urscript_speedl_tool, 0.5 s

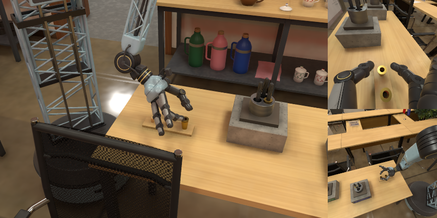R 65 730 925, 74 56 -39, -46 0 -89, 44, tips 0 -34 176, 30 125 157, 0 33 178, -30 124 157. Camera 822, -1 61 79, 100 1 0

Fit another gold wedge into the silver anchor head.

speedl(in_tool([-0.039, 0.000, 0.026, 0.02, 0.02, -0.01]), a=5)
rq_move(187)
set_thumb([0.000, 0.000, -0.001])
set_index([0.000, 0.000, -0.001])
set_middle([0.000, -0.002, -0.001])
set_ring([0.000, 0.002, -0.001])
